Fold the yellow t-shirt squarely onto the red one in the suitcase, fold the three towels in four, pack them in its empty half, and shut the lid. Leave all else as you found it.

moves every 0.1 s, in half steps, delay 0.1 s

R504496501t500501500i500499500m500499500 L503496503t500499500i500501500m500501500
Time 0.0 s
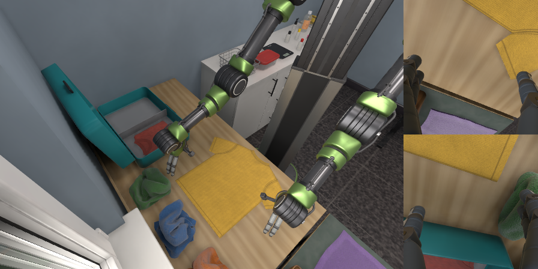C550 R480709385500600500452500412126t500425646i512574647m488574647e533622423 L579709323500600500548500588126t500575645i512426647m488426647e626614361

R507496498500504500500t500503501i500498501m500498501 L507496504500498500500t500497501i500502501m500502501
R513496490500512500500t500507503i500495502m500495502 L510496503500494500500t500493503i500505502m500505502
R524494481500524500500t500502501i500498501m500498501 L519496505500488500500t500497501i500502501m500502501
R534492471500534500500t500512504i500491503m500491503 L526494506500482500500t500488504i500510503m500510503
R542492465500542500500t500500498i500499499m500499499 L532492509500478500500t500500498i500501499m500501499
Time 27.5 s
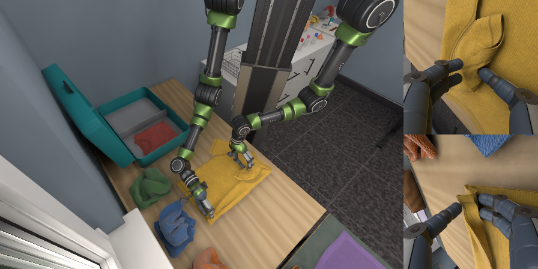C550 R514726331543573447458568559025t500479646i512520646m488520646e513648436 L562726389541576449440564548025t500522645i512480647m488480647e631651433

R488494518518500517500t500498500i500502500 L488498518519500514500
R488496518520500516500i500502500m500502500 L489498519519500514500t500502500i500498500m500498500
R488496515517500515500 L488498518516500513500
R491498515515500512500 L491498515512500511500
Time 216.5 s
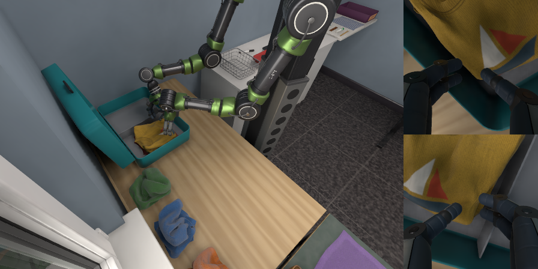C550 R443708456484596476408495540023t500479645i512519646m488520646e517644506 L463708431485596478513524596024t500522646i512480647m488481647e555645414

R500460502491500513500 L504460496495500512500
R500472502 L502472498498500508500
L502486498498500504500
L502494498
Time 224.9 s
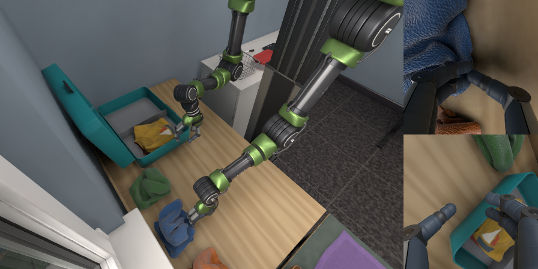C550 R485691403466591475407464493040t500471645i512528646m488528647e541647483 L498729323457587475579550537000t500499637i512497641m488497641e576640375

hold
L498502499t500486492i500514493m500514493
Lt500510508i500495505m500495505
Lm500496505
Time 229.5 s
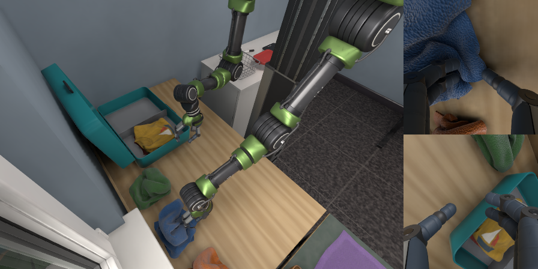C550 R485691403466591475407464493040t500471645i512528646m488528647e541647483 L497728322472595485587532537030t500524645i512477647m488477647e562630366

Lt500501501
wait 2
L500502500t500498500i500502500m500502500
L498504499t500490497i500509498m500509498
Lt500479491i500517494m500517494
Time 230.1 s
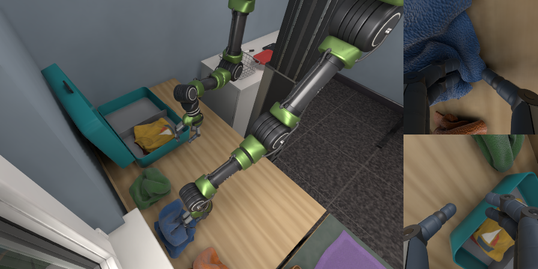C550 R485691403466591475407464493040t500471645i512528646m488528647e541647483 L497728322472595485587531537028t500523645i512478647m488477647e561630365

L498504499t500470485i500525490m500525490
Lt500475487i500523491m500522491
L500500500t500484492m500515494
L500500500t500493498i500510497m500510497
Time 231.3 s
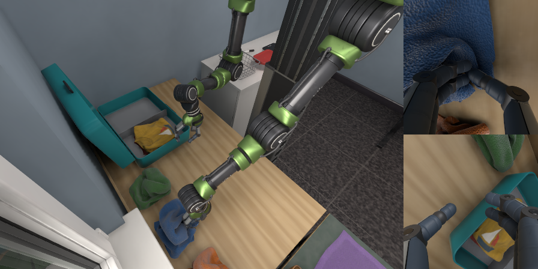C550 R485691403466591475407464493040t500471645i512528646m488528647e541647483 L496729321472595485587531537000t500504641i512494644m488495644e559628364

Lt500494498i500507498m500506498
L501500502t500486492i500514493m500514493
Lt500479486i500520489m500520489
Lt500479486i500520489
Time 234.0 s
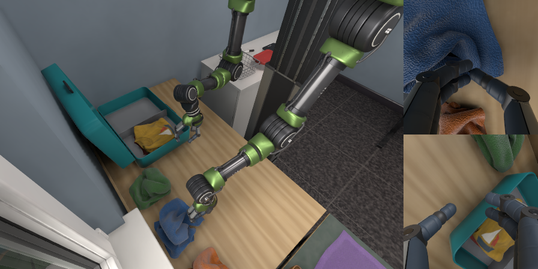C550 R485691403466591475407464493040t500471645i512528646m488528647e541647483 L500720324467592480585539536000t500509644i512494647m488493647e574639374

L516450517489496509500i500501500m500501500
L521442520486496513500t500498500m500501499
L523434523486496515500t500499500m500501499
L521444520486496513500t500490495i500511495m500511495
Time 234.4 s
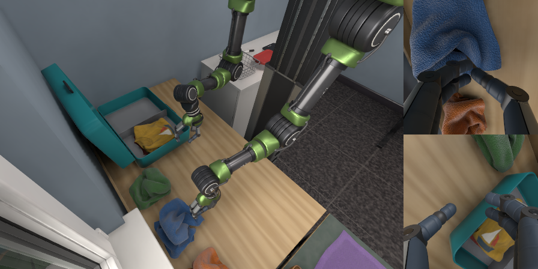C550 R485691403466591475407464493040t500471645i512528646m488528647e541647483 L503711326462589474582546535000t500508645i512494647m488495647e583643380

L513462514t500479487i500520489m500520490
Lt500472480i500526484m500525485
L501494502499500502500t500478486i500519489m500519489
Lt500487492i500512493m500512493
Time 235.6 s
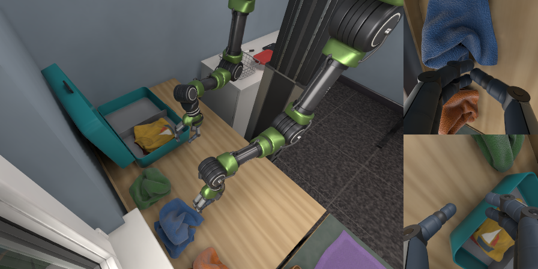C550 R485691403466591475407464493040t500471645i512528646m488528647e541647483 L505707328463588471572547550001t500511644i512493647m488492647e586644382

L512496508522456502500
L514496508524456503500
L513496506524456505500
L512496508524456503500t500501501i500499500m500499500
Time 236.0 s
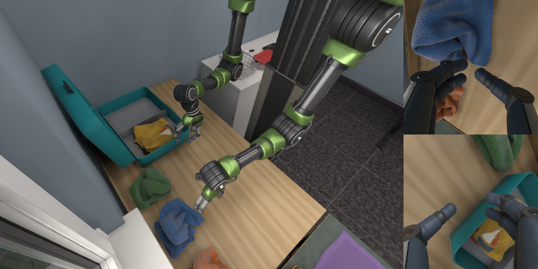C550 R485691403466591475407464493040t500471645i512528646m488528647e541647483 L507706329468591474557540572010t500514645i512487647m488487647e586644380

L513496506524456503500
L510498507524456503500t500501500i500499499m500499499
L509498507522454502500
L507500506518454501500t500501500i500499500m500499500
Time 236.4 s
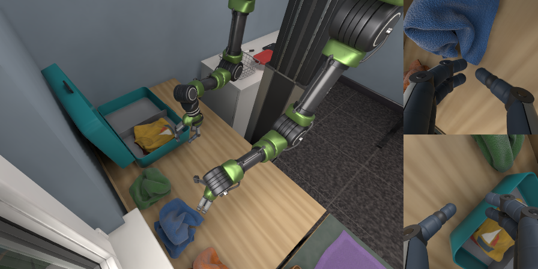C550 R485691403466591475407464493040t500471645i512528646m488528647e541647483 L509706330473594479537531588012t500515645i512486647m488486647e586644379

L505502505516452500500i500499500m500499500
L503502505517452499500t500502500i500498500m500498500
L503504505517452499500
L501502502517452499500t500502500i500498500m500498500
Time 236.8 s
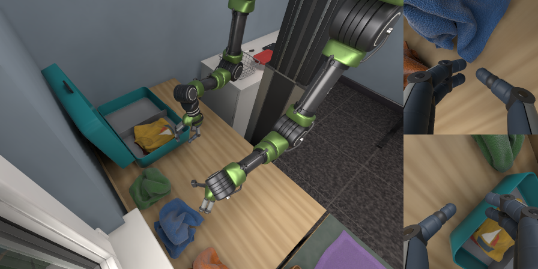C550 R485691403466591475407464493040t500471645i512528646m488528647e541647483 L509707331479596481512522597015t500517645i512485647m488485647e586643378

L501504502515454498500
L501502504515454500500t500502500i500498500m500498500
L501504504515454500500
L503504505516452500500t500502500i500498500m500498500
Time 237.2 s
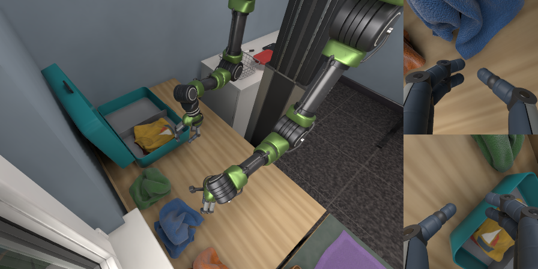C550 R485691403466591475407464493040t500471645i512528646m488528647e541647483 L509708331484597485487513598018t500519645i512483647m488483647e587643378

L501504502517452499500
L501504502517452499500i500498500m500498500
L498506501515452498500t500501500
L496508501513452497500t500501500i500498500m500498500
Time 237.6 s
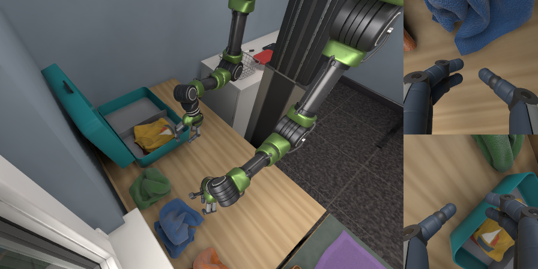C550 R485691403466591475407464493040t500471645i512528646m488528647e541647483 L509708332488599490462505592021t500520645i512481647m488481647e588644378

L492510500511452497500t500501500
L490512497509452496500t500501500
L487514494507452496500t500501500i500499500
L485516494507450496500t500502500i500499500m500499500
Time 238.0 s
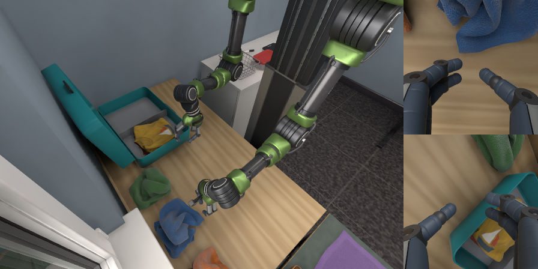C550 R485691403466591475407464493040t500471645i512528646m488528647e541647483 L508711331493600493439501579024t500521645i512480647m488480647e587644378

L485516494507450496500t500501500
L485516494507450496500t500501500i500499500m500498500
L485518494507452496500t500501500i500499500m500499500
L485518494507452496500t500502500i500498500m500498500
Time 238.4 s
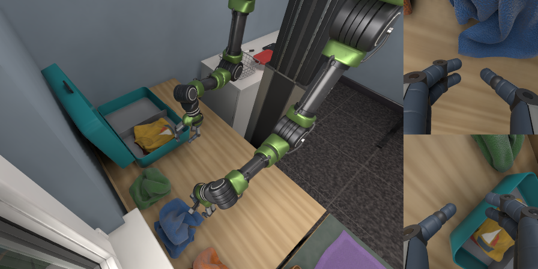C550 R485691403466591475407464493040t500471645i512528646m488528647e541647483 L506713330497600496420500560026t500522645i512479647m488479647e586643377

L485522494507452496500m500499500
L485524494507450498500m500499500
L485528494506456500500m500499500
L485528494503464503500
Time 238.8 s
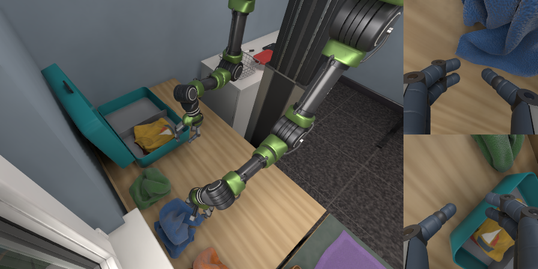C550 R485691403466591475407464493040t500471645i512528646m488528647e541647483 L503717329500600500407500536029t500524645i512477647m488478647e585643376

L491522495501478502500
L494512498499488502500
hold
hold
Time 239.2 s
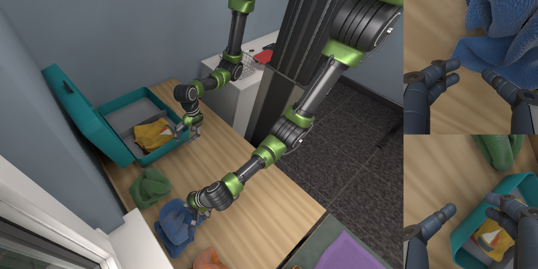C550 R485691403466591475407464493040t500471645i512528646m488528647e541647483 L501720328499600501404498527030t500524645i512477647m488477647e584642376

hold
L500506500t500501500i500499500
L496512499t500502500i500498500m500499500
L494518498499500498500
L492520500m500498500
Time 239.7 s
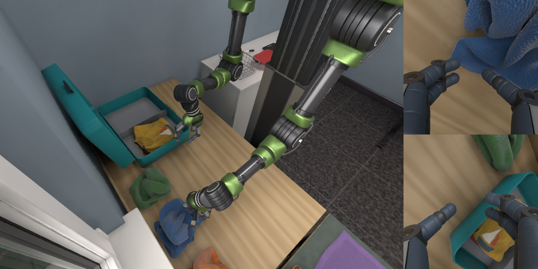C550 R485691403466591475407464493040t500471645i512528646m488528647e541647483 L501722328499600501404498527031t500525646i512476647m488477647e583642375

L492524500i500499500
L494526500
L498528501
L498526499
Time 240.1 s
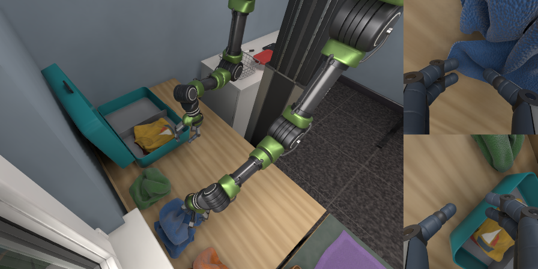C550 R485691403466591475407464493040t500471645i512528646m488528647e541647483 L500726328500600500404500527033t500526646i512475647m488475647e581641374

L500524500
L500520500
L502514501
hold
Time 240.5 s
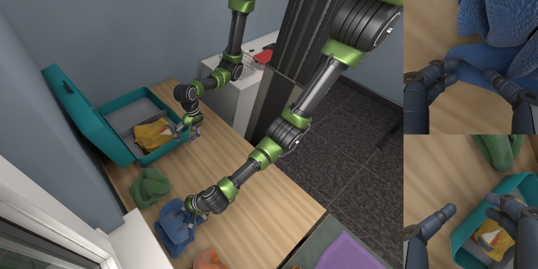C550 R485691403466591475407464493040t500471645i512528646m488528647e541647483 L499729328499600500404499527033t500525645i512475647m488475647e579640373

Lt500502501
hold
Lt500503501
hold
L502508501t500499500i500503499m500503499
L499508502t500492498i500508498m500508498
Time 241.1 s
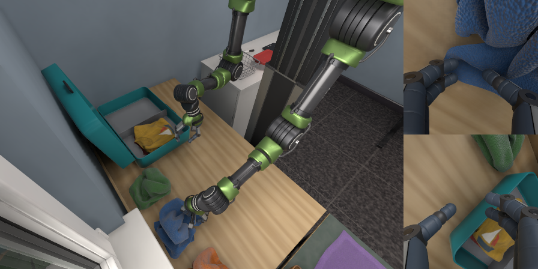C550 R485691403466591475407464493040t500471645i512528646m488528647e541647483 L499729328499600500404499527032t500525645i512475647m488475647e579640372

L497508503t500482494i500515495m500515495
L497508503t500473488i500522492m500522492
Lt500472486i500523491m500523491
L498502501t500482491i500517494m500516494
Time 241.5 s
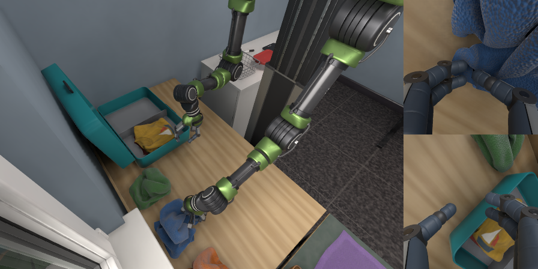C550 R485691403466591475407464493040t500471645i512528646m488528647e541647483 L498730328499600500404499527000t500503636i512493641m488493641e578640372

L497500503t500492498i500510497m500511497
L495498505t500497502i500505500m500507499
L495500505
L495500505t500498501i500504500m500506499
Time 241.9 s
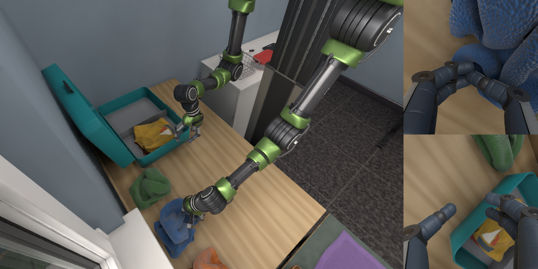C550 R485691403466591475407464493040t500471645i512528646m488528647e541647483 L497730328500600500404500527000t500502638i512495642m488494643e577639372

L495500503t500496499i500505499m500507498
L495500503t500497500i500504499m500506499
L495500503t500493497i500508497m500509496
L495500505
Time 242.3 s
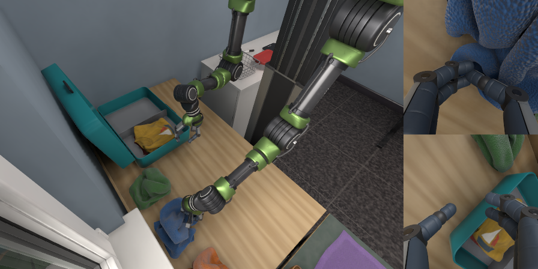C550 R485691403466591475407464493040t500471645i512528646m488528647e541647483 L496730328500600500404500527000t500502640i512495643m488495644e577639371

L495500505t500485491i500515493m500516492
Lt500482489i500517491m500519491
L497500503t500482489i500517491m500519490
Lt500482489m500519490
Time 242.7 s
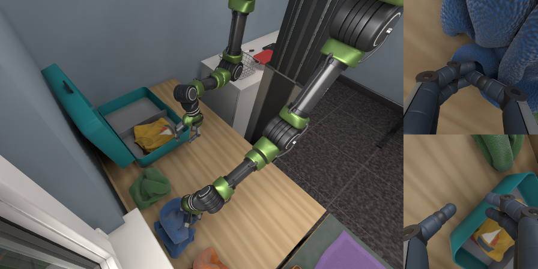C550 R485691403466591475407464493040t500471645i512528646m488528647e541647483 L496730329500600500404500527000t500500639i512498643m488495644e576639371

Lt500482488i500516491
Lm500520490
hold
Li500516491
Lm500520489
hold
Li500516491
L504496501
L506490502
L508482502
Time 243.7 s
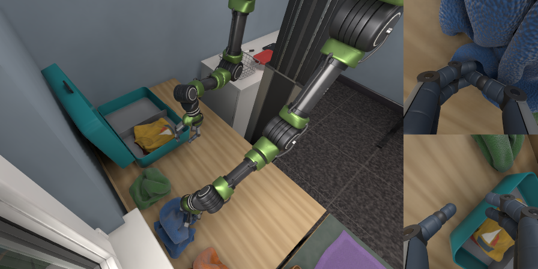C550 R485691403466591475407464493040t500471645i512528646m488528647e541647483 L496730329500600500404500527000t500500639i512499643m488496644e576639372

L509478505t500482488
L513474506
L515472506
L517472507
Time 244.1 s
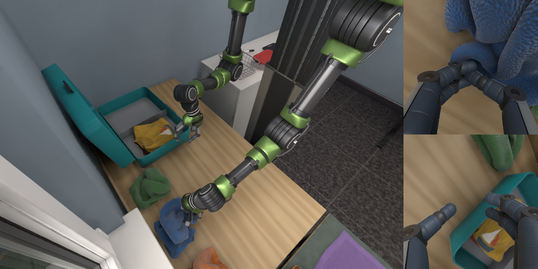C550 R485691403466591475407464493040t500471645i512528646m488528647e541647483 L497727329500600500404500527000t500500639i512499643m488497644e579641374

L518472509
L518474509
L518476509
L516478509i500516491
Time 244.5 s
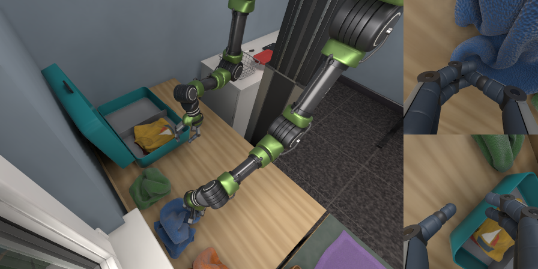C550 R485691403466591475407464493040t500471645i512528646m488528647e541647483 L500722331499600500404499527000t500500639i512499643m488497644e583642377

L515482506501500498500
L511488505
hold
Lt500481488
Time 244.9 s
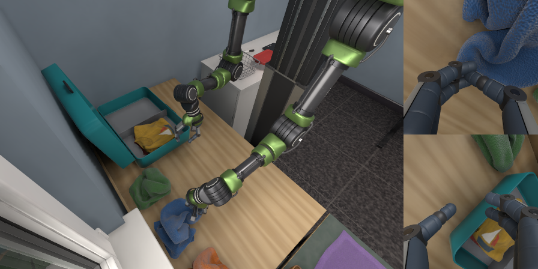C550 R485691403466591475407464493040t500471645i512528646m488528647e541647483 L502720331500600500404500527000t500500639i512499643m488497644e585643378

hold
hold
L509496505
L520492510m500520489
L531490515
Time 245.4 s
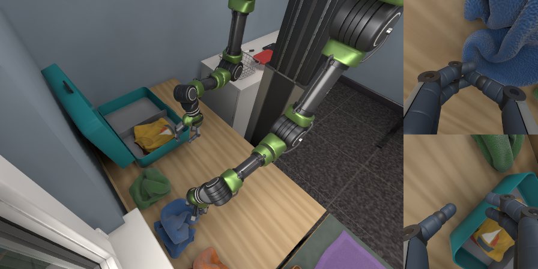C550 R485691403466591475407464493040t500471645i512528646m488528647e541647483 L502719332500600500404500527000t500499639i512499643m488497644e586643378

L540490520
L544488521i500517490
L548488522
L550486522
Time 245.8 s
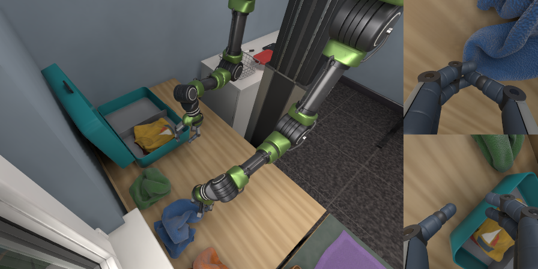C550 R485691403466591475407464493040t500471645i512528646m488528647e541647483 L509718335500600500404500527000t500500639i512500643m488497644e592645383

L550486522
L549486524
L549486524
L551486525
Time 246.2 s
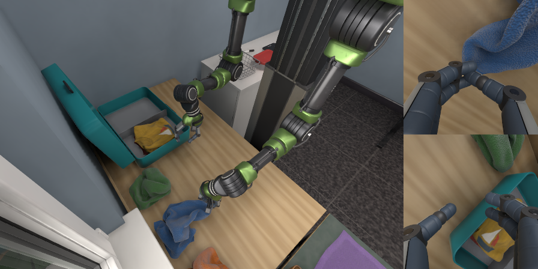C550 R485691403466591475407464493040t500471645i512528646m488528647e541647483 L517716338500600500404500527000t500500639i512500643m488497644e599647388

L552486523
L551488525
L549488524500498500500
L549490524500496500500
